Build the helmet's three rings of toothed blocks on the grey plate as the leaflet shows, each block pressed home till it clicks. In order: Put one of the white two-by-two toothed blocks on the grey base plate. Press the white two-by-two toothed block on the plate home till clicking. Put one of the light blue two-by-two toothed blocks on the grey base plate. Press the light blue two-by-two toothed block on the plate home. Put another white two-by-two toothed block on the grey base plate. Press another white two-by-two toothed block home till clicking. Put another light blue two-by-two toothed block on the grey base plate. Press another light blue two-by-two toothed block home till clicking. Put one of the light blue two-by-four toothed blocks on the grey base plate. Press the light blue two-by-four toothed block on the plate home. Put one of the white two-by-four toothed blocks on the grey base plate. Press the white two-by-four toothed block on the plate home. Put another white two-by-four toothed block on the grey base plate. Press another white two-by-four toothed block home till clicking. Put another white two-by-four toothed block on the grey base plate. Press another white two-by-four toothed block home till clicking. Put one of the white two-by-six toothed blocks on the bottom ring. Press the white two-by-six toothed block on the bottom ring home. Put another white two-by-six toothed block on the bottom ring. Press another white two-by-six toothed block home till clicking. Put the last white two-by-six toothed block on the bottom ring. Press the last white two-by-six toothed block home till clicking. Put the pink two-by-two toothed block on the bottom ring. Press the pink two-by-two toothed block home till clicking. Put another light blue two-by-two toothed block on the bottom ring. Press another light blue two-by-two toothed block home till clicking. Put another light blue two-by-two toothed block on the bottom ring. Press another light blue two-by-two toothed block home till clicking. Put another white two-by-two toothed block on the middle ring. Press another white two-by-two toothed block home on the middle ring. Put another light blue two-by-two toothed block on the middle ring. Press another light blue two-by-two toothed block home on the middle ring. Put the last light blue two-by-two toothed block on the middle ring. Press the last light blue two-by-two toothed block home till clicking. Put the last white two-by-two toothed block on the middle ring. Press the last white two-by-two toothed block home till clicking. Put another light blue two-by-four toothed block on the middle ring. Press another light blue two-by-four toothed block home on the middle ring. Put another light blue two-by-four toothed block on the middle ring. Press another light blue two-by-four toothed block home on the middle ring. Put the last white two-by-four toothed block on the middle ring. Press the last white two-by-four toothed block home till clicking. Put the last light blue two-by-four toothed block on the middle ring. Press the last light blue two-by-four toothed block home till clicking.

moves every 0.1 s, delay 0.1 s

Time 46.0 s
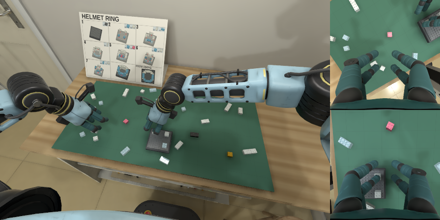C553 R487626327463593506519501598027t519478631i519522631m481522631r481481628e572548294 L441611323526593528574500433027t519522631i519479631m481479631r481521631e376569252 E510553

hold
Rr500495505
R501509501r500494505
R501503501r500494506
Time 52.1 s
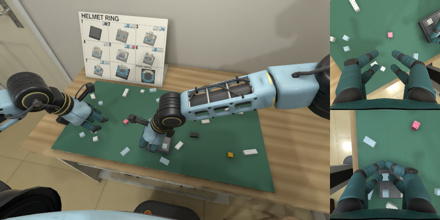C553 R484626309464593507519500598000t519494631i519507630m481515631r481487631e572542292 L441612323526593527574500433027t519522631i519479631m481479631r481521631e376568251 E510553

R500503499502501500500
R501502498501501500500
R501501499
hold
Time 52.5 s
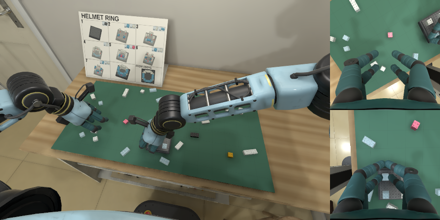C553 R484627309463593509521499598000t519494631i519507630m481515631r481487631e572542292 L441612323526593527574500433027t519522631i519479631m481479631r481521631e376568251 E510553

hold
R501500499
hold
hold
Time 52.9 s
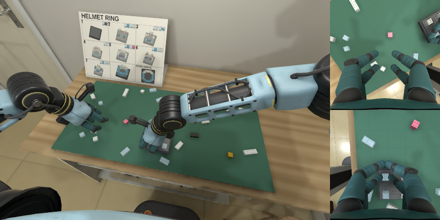C553 R484627309463593509521499598000t519494631i519507630m481515631r481487631e572543292 L441612323526593527574500433027t519522631i519479631m481479631r481521631e376568251 E510553

R501500499
hold
hold
hold
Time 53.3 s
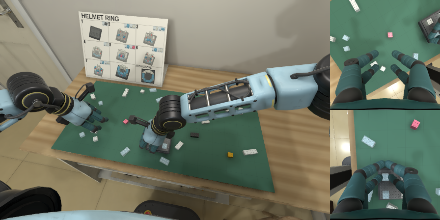C553 R484627309463593509521499598000t519494631i519507630m481515631r481487631e572543292 L441612323526593527574500433027t519522631i519479631m481479631r481521631e376568251 E510553

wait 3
Rt500500499i500498499m500496498r500504498
Rt500494500i500505500m500500499r500499499
Rt500487501i500512501m500505500r500493500
Rt500486501i500514501m500506500r500492501
R501500498m500506500r500493500
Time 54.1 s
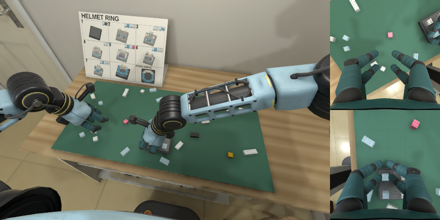C553 R484627309463593509521499598012t519485631i519513631m481517631r481484631e572543292 L441612323526593527574500433027t519522631i519479631m481479631r481521631e376568251 E510553

Rr500496500
hold
hold
R500498499
R500496499
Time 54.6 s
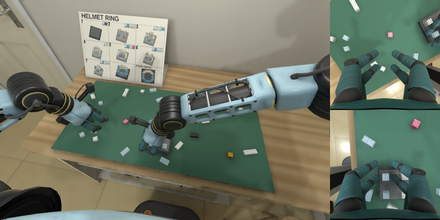C553 R484627309463593509521499598027t519478631i519521631m481522631r481478631e572543292 L441612323526593527574500433027t519522631i519479631m481479631r481521631e376568251 E510553

R500492499
R501489497
R500489493500499500500
R498493486499499500500
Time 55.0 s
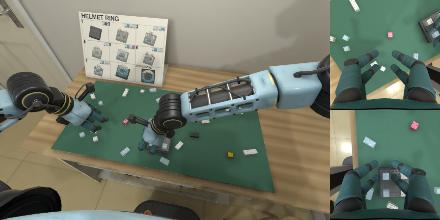C553 R484624308463593509521499598027t519478631i519521631m481522631r481478631e573542292 L441612323526593527574500433027t519522631i519479631m481479631r481521631e376568251 E510553

R497497483e496495500
R498501486499499500500
R499504491
R500506495
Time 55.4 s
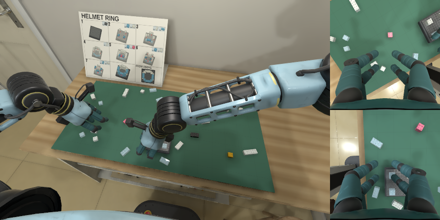C553 R483624304463593508520500598027t519478631i519521631m481522631r481478631e572540292 L441612323526593527574500433027t519522631i519479631m481479631r481521631e376568251 E510553

R500509498
R500513500
R500514500
R500513499
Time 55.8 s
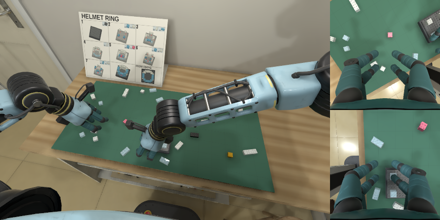C553 R482626304463593508519499598027t519478631i519521631m481520629r481478631e571541293 L441612323526593528574500433027t519522631i519479631m481479631r481521631e376568252 E510553

Rm500502503
Rm500503504
hold
Rm500504505
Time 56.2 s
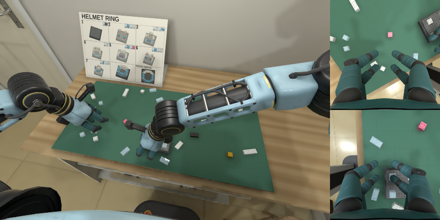C553 R482626305464593510519497598027t519478631i519521631m481519628r481478631e570541293 L441612323526593528574500433027t519522631i519479631m481479631r481521631e376568252 E510553

R500509497t500503500i500497500m500502505r500503501
R500503497m500501503r500503500
R502495496497501502500m500500503
R511489491497507502500t500502499i500497499m500502501r500503499
R522486484498513502500t500501500i500499500m500499501r500501500e520482492
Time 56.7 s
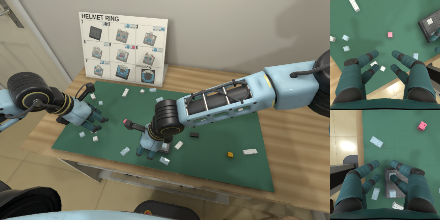C553 R482625304465593509520498598022t519481631i519519631m481520630r481481631e571541293 L441612323526593527574500433027t519522631i519479631m481479631r481521631e376568252 E510553

R531491478499519501500i500501500e524482491
R534502476500521501500i500501500e522490492
R528511481500517500500
R519514488500511500500
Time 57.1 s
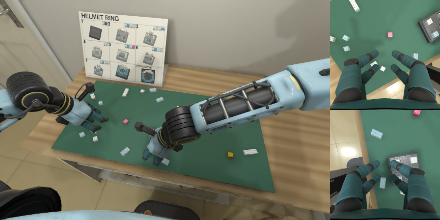C553 R491623298465593514537500593021t519482631i519519631m481519631r481482631e578536290 L441611323526593528574500433027t519522631i519479631m481479631r481521631e376568251 E510553

R509512493
R504508496
R502504498500501500500
hold
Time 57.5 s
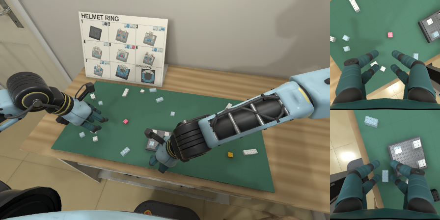C553 R495627295466593518546500589021t519482631i519519631m481519631r481481631e580538289 L441612323526593527574500433027t519522631i519479631m481479631r481521631e376568251 E510553

hold
hold
R501497499t500497500i500503500m500503500r500497500
R501495499
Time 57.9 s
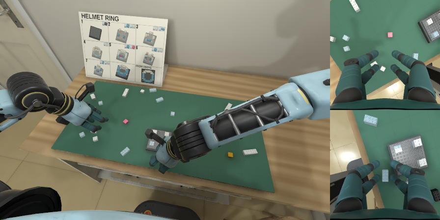C553 R496627295467593518546500589021t519482631i519519631m481519631r481481631e581538289 L441612323526593527574500433027t519522631i519479631m481479631r481521631e376568251 E510553

R501496499500501500500t500497500
R501500499
R501503499
R501504499
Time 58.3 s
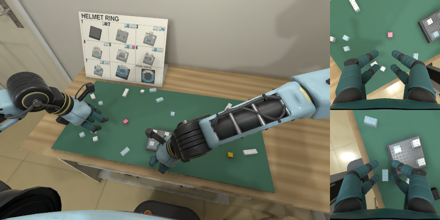C553 R496626295467593518547500588027t519478631i519522631m481522631r481479631e581538289 L441612323526593527574500433027t519522631i519479631m481479631r481521631e376568251 E510553

hold
hold
hold
R500502497
R499504496
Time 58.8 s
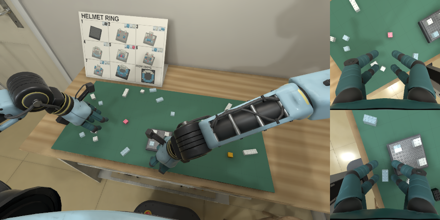C553 R496627295467593518547500588027t519478631i519522631m481522631r481479631e581539289 L441612323526593527574500433027t519522631i519479631m481479631r481521631e376568251 E510553

R499507496
R499508497
R500507498
R500504498
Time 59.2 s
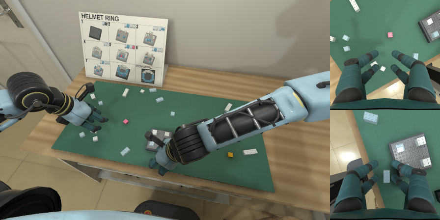C553 R495630294467593518547500588027t519478631i519522631m481522631r481479631e580540290 L441612323526593527574500433027t519522631i519479631m481479631r481521631e376568251 E510553

R499502496
R498501493
R497500491e495498502
R497499491e495497502
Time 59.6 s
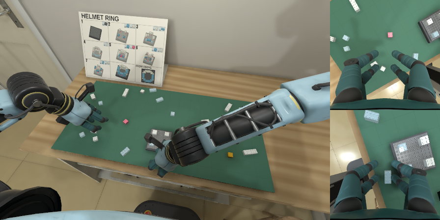C553 R495630293467593518547500588027t519478631i519522631m481522631r481479631e579542290 L441612323526593527574500433027t519522631i519479631m481479631r481521631e376568251 E510553

R498498494e496497501
R500496498
R502493503
R504490505
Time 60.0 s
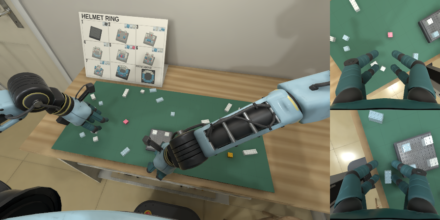C553 R494630292467593518547500588027t519478631i519522631m481522631r481479631e578541291 L441612323526593527574500433027t519522631i519479631m481479631r481521631e376568251 E510553

R503491504
R502494501
hold
hold
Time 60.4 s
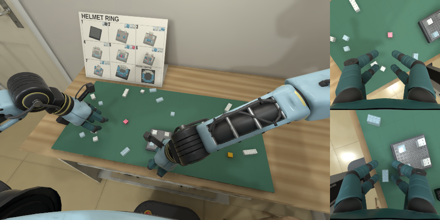C553 R495627293467593518547500588027t519478631i519522631m481522631r481479631e579539290 L441612323526593527574500433027t519522631i519479631m481479631r481521631e376568251 E510553

hold
R501506499500499500500t500505500i500495500m500495500r500505500
R501512499500498500500
R501513499t500505500i500495500r500505500
R501509499500498500500t500506500i500495500m500495500r500505500
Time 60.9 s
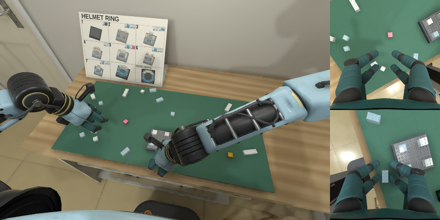C553 R495630293467593517546500589019t519482631i519518631m481518631r481482631e579540290 L441612323526593527574500433027t519522631i519479631m481479631r481521631e376568251 E510553

R501504499t500505500i500495500m500495500r500505500
Rt500506500i500495500m500495500r500505500
Rt500506500i500495500m500501500r500501500
Rt500506500i500495500m500501500
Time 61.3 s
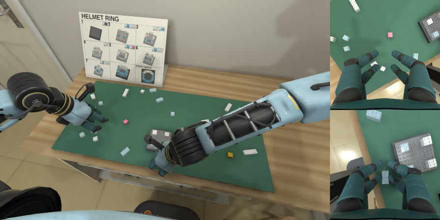C553 R495631293466593517545500589007t519489631i519513631m481515631r481486632e579542291 L441612323526593527574500433027t519522631i519479631m481479631r481521631e376568251 E510553

Rt500506500i500495500
Ri500495500m500499500
Ri500495500
Rt500503498i500495498m500494498r500506498
hold
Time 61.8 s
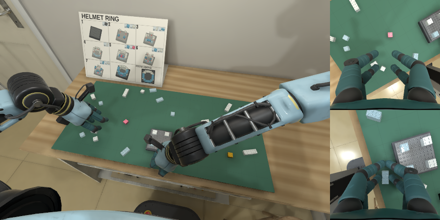C553 R495631293467593517545500589000t519494632i519508632m481516631r481486631e579542291 L441612323526593527574500433027t519522631i519479631m481479631r481521631e376568251 E510553

Rt500505498i500495497m500493498r500508498
Rr500507498
R501499499
R501498499
R501495499
R500491500t500503498i500495498
R499486501500499500500
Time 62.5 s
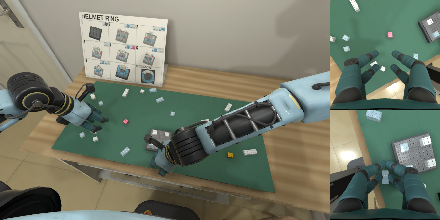C553 R495630293467593517545500589000t519496631i519508631m481515631r481487631e579541290 L441612323526593527574500433027t519522631i519479631m481479631r481521631e376568251 E510553

R497481507501495502500
R493478517502489504500e505483495
R491479525503484506500t500502499
R489483529502481507500i500496498
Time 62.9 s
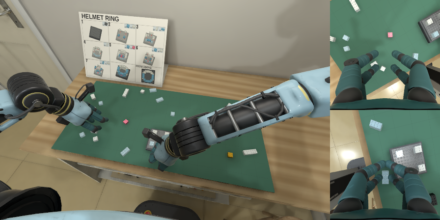C553 R493624297463592515538500592000t519495631i519508631m481515631r481487631e580538289 L441612323526593527574500433027t519522631i519479631m481479631r481521631e376568251 E510553

R490490526502483506500
R493498519502487505500
R496503511
R499505504501496502500
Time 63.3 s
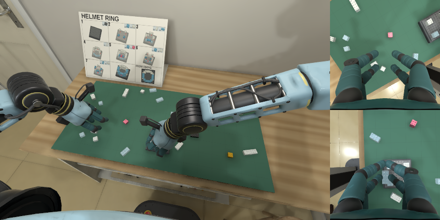C553 R490621305455589510520500598000t519495631i519508631m481515631r481487631e581537289 L441612323526593527574500433027t519522631i519479631m481479631r481521631e376568251 E510553

R500505501
hold
hold
hold
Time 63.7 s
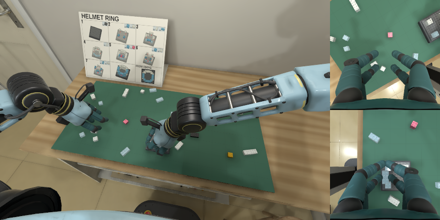C553 R489623306454588509518500598000t519495631i519508631m481515631r481487631e582539289 L441612323526593527574500433027t519522631i519479631m481479631r481521631e376568251 E510553

hold
R501500498
R501502498501501500500
R501504498
R501504498
R501503499500500499500t500502499i500497498
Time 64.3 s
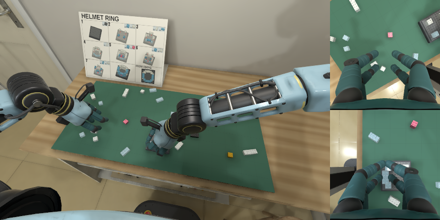C553 R489624306454588510519499598000t519495631i519508631m481515631r481487631e581539289 L441612323526593527574500433027t519522631i519479631m481479631r481521631e376568251 E510553

R502502499500500498500
R501502499500500496500
R500502499499500493500
R498503499499500492500
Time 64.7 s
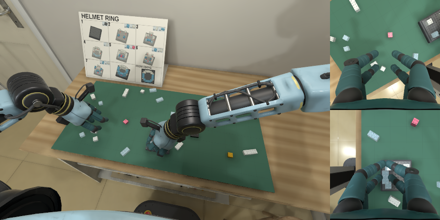C553 R490625306456589510519499598000t519495631i519508630m481515631r481487631e580539289 L441612323526593527574500433027t519522631i519479631m481479631r481521631e376568251 E510553

R498504499499500493500e484496504
R499504499e487498503
R500504499
hold
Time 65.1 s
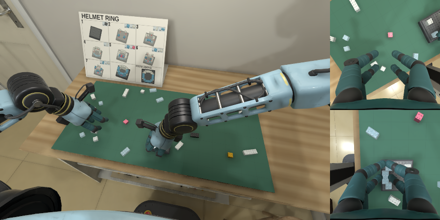C553 R489626305463593508519499598000t519495631i519508630m481515631r481487631e576538291 L441612323526593527574500433027t519522631i519479631m481479631r481521631e376568251 E510553

R501502499
hold
hold
hold
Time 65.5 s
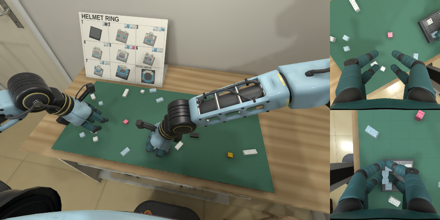C553 R489627306463593508519498598000t519495631i519508630m481515631r481487631e575538291 L441612323526593527574500433027t519522631i519479631m481479631r481521631e376568251 E510553

hold
Rt500500499i500498499m500495498r500505498
Rt500492500i500505500m500500499r500500499
Rt500484501i500513501m500505500r500494500
Rt500483501i500515501m500507500r500492500
Rt500489500r500492500
Ri500505500r500495500
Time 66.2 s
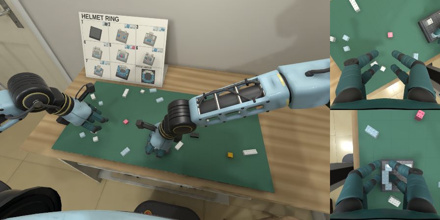C553 R489627306463593508519498598020t519481631i519518631m481518631r481483631e575538291 L441612323526593527574500433027t519522631i519479631m481479631r481521631e376568251 E510553

Rt500499500r500498500
hold
R501498499t500501500
R501495499i500499500
R500492498
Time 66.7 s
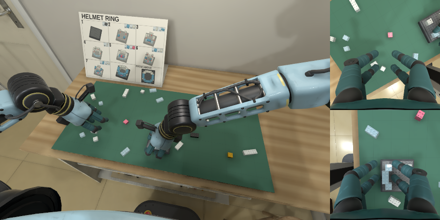C553 R489627306463593508519498598029t519477631i519523631m481522631r481478631e575538291 L441612323526593527574500433027t519522631i519479631m481479631r481521631e376568251 E510553

R500489496
R500490492499500500500
R499493486
R498497484
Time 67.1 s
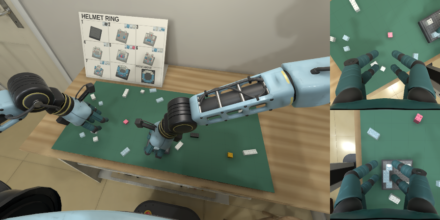C553 R489624305463593508519499598028t519478631i519522631m481522631r481478631e576537290 L441612323526593527574500433027t519522631i519479631m481479631r481521631e376568251 E510553

R498500486499501500500
R499503491
R500506495
R500510499
